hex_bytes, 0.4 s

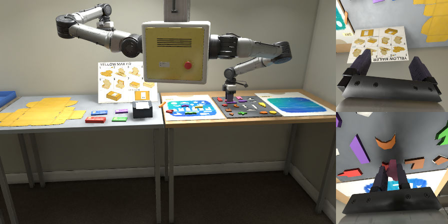R 400 545 1637, 0 100 0, 8 0 -100, 25. L -398 166 1734, 0 100 0, -98 0 18, 94. Base. Camera 613, 0 36 93, 100 1 0

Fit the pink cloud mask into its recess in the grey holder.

C399F2827800800800CB3800800800800800800000800800800
